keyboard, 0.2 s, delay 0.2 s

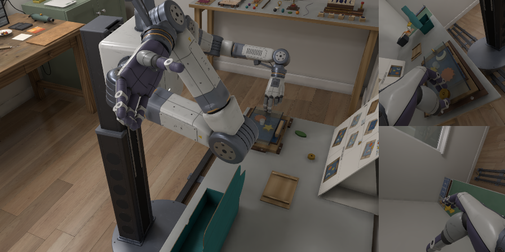R -71 295 499, 39 -5 -92, -77 53 -36, 96, tips 15 -12 123, 21 106 124, 4 106 125, -13 107 122, -28 104 102. L 330 887 1335, 0 100 1, 36 -1 93, 21, tips 15 -28 124, 25 -63 125, 5 -65 125, -10 -43 56, -22 -42 51. Base. Camera 940, -2 59 81, 100 3 0

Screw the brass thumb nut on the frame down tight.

L> q23 z14 thumb 0 1 0 index 0 -3 0 middle 0 -1 0 ring 0 1 4 little 0 1 4
